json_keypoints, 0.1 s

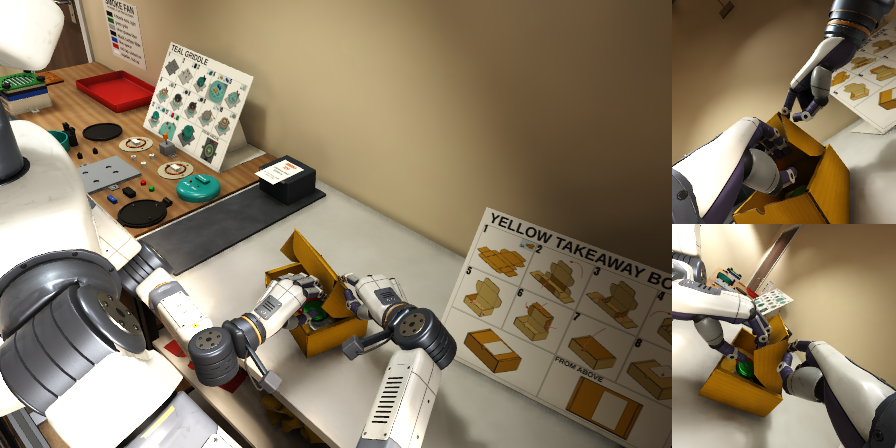R 515 -131 910, 12 47 -87, 22 84 49, 0, tips 33 78 94, 29 113 120, 5 40 64, -10 38 59, -22 38 55. L 462 -68 898, 80 17 -58, -57 -12 -82, 19, tips 15 -29 124, 21 -62 125, 3 -65 126, -13 -65 122, -28 -67 109. Base. Camera 72 -609 1575, 50 64 -59, 81 -58 6
{"right": {"points": [500.2, -187.4, 1014.5, 512.9, -139.4, 904.8, 517.3, -122.5, 914.5], "thumb": [33.2, 78.0, 94.1], "index": [29.0, 113.4, 119.7], "middle": [5.0, 39.8, 64.0], "ring": [-9.9, 37.7, 59.0], "little": [-22.0, 37.6, 54.5]}, "left": {"points": [366.4, -88.2, 967.6, 451.2, -70.5, 882.4, 473.3, -65.9, 914.1], "thumb": [15.3, -29.5, 124.1], "index": [21.1, -62.1, 124.8], "middle": [3.4, -64.7, 125.6], "ring": [-12.9, -64.6, 121.6], "little": [-27.7, -67.0, 108.7]}, "base": [0.0, 0.0, 0.000]}

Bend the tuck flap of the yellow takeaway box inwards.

{"right": {"points": [495.0, -187.5, 1015.5, 509.2, -140.2, 905.7, 514.4, -123.1, 915.6], "thumb": [33.2, 78.1, 94.1], "index": [30.0, 104.1, 122.5], "middle": [4.9, 39.8, 64.0], "ring": [-9.9, 37.8, 58.9], "little": [-21.5, 37.4, 54.9]}, "left": {"points": [356.8, -80.0, 971.9, 444.5, -66.5, 888.5, 466.9, -63.0, 922.8], "thumb": [15.2, -29.5, 124.1], "index": [21.1, -67.1, 125.8], "middle": [4.5, -64.6, 125.6], "ring": [-13.0, -64.5, 121.7], "little": [-27.8, -67.0, 108.7]}, "base": [0.0, -0.1, 0.000]}
